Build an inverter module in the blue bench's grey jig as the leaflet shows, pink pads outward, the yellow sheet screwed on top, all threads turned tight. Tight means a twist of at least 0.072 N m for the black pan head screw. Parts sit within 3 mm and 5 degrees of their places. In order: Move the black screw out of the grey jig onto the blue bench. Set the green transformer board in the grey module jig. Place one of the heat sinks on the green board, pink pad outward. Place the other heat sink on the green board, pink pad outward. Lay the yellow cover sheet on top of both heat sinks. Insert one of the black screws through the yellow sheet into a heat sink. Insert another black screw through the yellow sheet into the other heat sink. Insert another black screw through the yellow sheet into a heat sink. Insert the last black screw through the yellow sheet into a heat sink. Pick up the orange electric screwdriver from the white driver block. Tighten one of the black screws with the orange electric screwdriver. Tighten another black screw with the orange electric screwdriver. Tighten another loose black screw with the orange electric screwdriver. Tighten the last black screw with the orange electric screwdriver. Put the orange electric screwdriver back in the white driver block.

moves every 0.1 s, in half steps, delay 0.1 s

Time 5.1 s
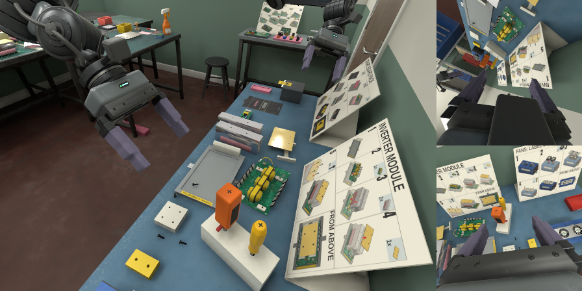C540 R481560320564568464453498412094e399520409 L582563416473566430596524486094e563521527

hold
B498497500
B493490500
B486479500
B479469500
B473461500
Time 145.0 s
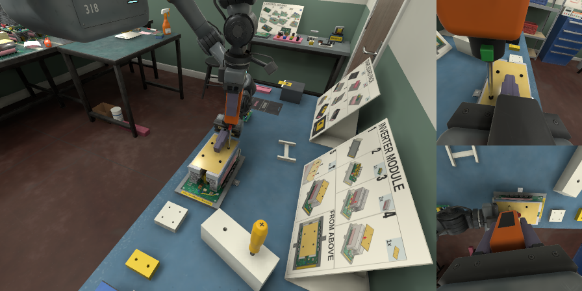C540 R514582390499600499480499402046e480480333 L503617384462530413409501540000e493565504

hold
hold
R500508500
hold
R498506502
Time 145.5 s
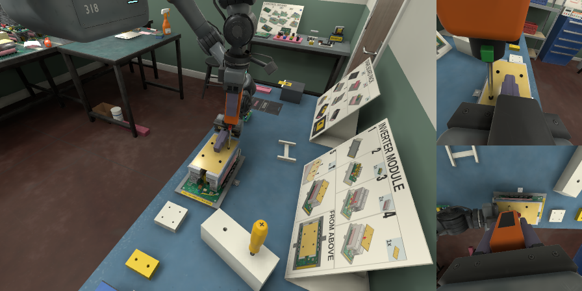C540 R514582390499600499480499402046e480481333 L503617384462530413409501540000e493565504

R498506502
hold
hold
hold
hold
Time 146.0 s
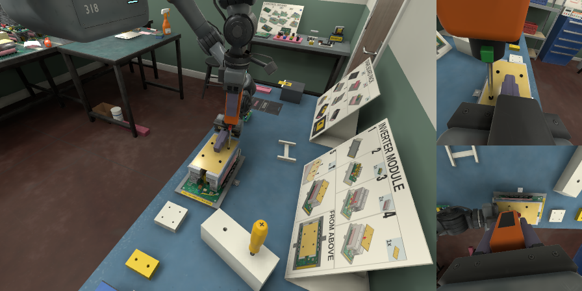C540 R514582390499600499480499402046e480481333 L503617384462530413409501540000e493565504

hold
hold
R500508500
hold
R498506502
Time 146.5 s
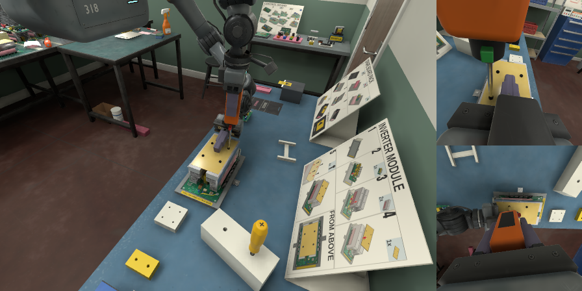C540 R514582390499600499480499402046e480481333 L503617384462530413409501540000e493565504

hold
hold
hold
R500508500
hold
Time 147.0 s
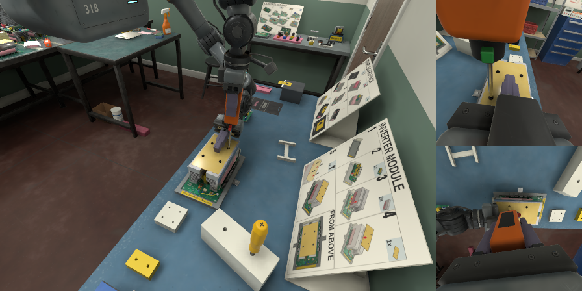C540 R514582390499600499480499402046e480481333 L503617384462530413409501540000e493565504

hold
hold
hold
hold
hold
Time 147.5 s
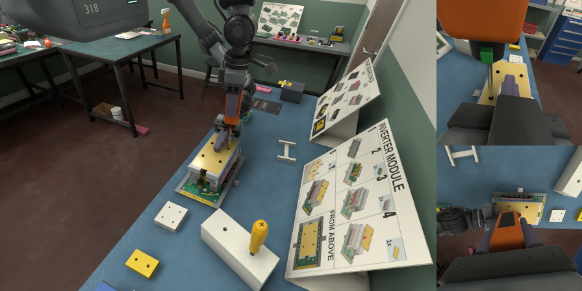C540 R514582390499600499480499402046e480481333 L503617384462530413409501540000e493565504

hold
hold
hold
hold
hold
